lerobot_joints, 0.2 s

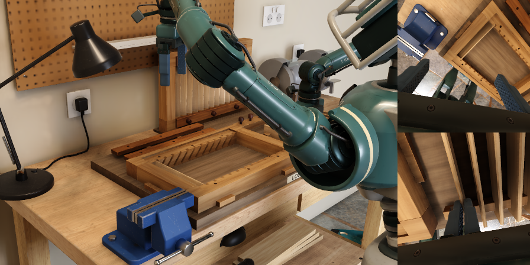R joints 128 44 -126 125 -71 70 -112, 361 -176 78, 0 0 -100, 1 -100 0, 5. L joints 152 46 -125 82 127 -109 59, 420 318 347, 0 0 -100, 50 -87 0, 110. Torso joints 354. Base. Camera -411 1038 621, 67 -65 -36, -69 -72 2
{"right_j1.pos": 128.2, "right_j2.pos": 44.2, "right_j3.pos": -126.0, "right_j4.pos": 125.0, "right_j5.pos": -71.4, "right_j6.pos": 69.7, "right_j7.pos": -111.7, "right_grip.pos": 4, "left_j1.pos": 151.6, "left_j2.pos": 45.8, "left_j3.pos": -124.9, "left_j4.pos": 81.6, "left_j5.pos": 127.0, "left_j6.pos": -109.3, "left_j7.pos": 59.1, "left_grip.pos": 100, "t1.pos": 353.8, "forward.pos": 0.0, "left.pos": 0.0, "turn_left.pos": 0.0}

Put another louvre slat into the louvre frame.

{"right_j1.pos": 130.8, "right_j2.pos": 44.6, "right_j3.pos": -123.1, "right_j4.pos": 123.8, "right_j5.pos": -67.2, "right_j6.pos": 73.5, "right_j7.pos": -113.0, "right_grip.pos": 0, "left_j1.pos": 151.6, "left_j2.pos": 45.8, "left_j3.pos": -124.9, "left_j4.pos": 81.7, "left_j5.pos": 127.0, "left_j6.pos": -109.3, "left_j7.pos": 59.1, "left_grip.pos": 100, "t1.pos": 353.8, "forward.pos": -0.1, "left.pos": -0.2, "turn_left.pos": 0.0}
